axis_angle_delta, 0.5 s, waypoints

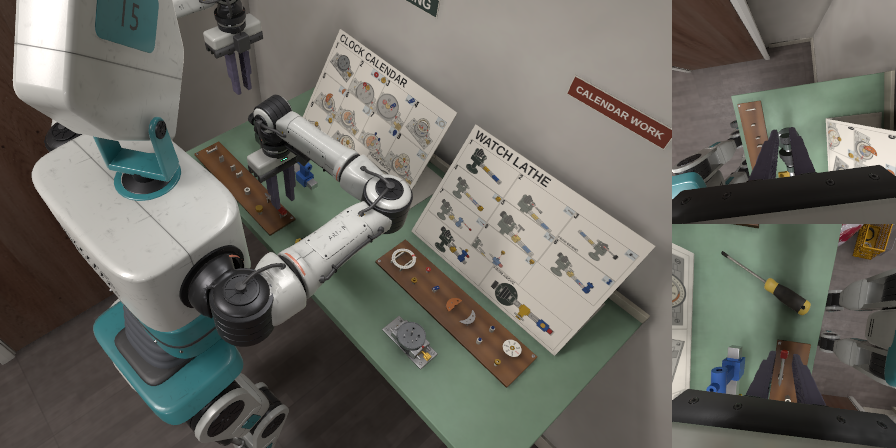R 365 48 79, 0 0 -100, -99 11 0, 30. L 482 319 198, 0 0 -100, 99 -11 0, 20. Base. Camera -119 -585 1003, 44 42 -79, 70 -72 1

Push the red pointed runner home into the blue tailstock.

right position: -0.2 0.0 -4.2; rotation: -0.32 0.91 0.24 0.1
left position: 0.0 0.0 0.0
base: 0.0 0.0 0.0
